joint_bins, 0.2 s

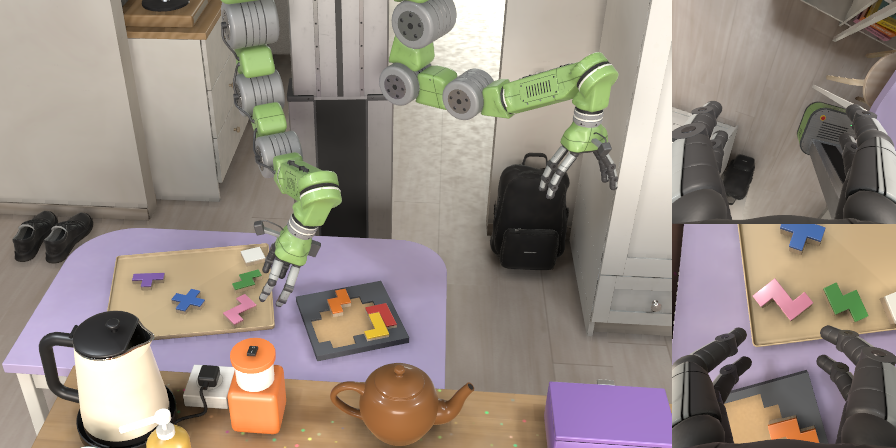R joints -21 10 37 65 84 159 -61, 530 -135 81, 2 -42 -91, -100 -2 -1, 78, tips 18 -47 147, 18 47 146, -18 46 147, -18 -47 147. L joints 53 -15 96 39 112 161 162, 348 527 204, 8 -1 -100, 25 -97 3, 126, tips 18 74 147, 18 -74 147, -18 -74 147, -18 74 147. Torso joints 681. Base. Camera 1948 56 1219, -82 -3 -57, -2 100 -3

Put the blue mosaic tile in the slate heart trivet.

154 112 140 135 128 131 118 158 128 128 128 128 128 128 128 128 128 128 128 128 128 128 128 128 128 128 128 255 128 128 128 128 128 128 128 128 128 128 128 128 128 128 128 128
